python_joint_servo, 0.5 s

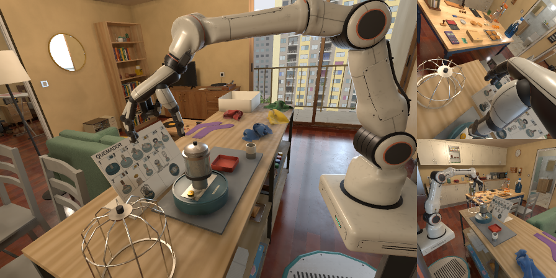R joints -7 16 77 -12 59 -22, 730 118 1205, 0 0 -100, 98 21 0, 120, tips 21 -5 177, 34 137 178, 9 137 178, -14 57 94, -30 55 85. Torso joints 526. Camera 455 656 1426, 20 -89 -40, -98 -18 -8
arm.servo_j([-0.128, 0.277, 1.340, -0.214, 1.027, -0.384])
arm.gripper.move(0.120)
arm.move_thumb(0.021, -0.005, 0.177)
arm.move_index(0.034, 0.137, 0.178)
arm.move_middle(0.009, 0.137, 0.178)
arm.move_ring(-0.014, 0.057, 0.094)
arm.move_little(-0.030, 0.055, 0.085)
torso.move(0.526)

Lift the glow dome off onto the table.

arm.servo_j([0.070, 0.212, 1.310, -0.058, 1.220, -0.828])
arm.gripper.move(0.121)
arm.move_middle(0.009, 0.138, 0.178)
arm.move_ring(-0.014, 0.057, 0.093)
arm.move_little(-0.030, 0.056, 0.084)
